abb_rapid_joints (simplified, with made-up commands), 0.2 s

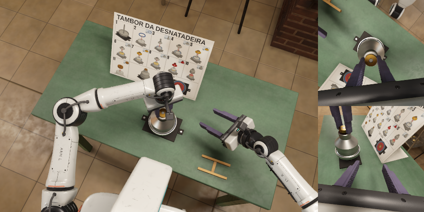R joints 108 71 -113 115 -63 31 -30, 509 -166 137, 43 69 -58, 84 -54 0, 70. L joints 105 11 -89 77 -77 97 -80, 486 19 164, 1 0 -100, -55 84 0, 35. Torso joints 329. Camera 118 -45 1210, 35 7 -93, 21 -98 0
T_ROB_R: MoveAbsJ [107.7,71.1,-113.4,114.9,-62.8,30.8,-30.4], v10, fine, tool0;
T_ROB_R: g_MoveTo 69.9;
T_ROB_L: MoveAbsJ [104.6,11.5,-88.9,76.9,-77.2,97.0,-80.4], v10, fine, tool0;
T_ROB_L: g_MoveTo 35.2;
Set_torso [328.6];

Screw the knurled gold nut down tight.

T_ROB_R: MoveAbsJ [107.8,71.2,-113.4,114.9,-62.9,30.8,-30.3], v10, fine, tool0;
T_ROB_L: MoveAbsJ [104.4,11.6,-88.5,77.2,-77.4,97.2,-85.1], v10, fine, tool0;
T_ROB_L: g_MoveTo 0.4;
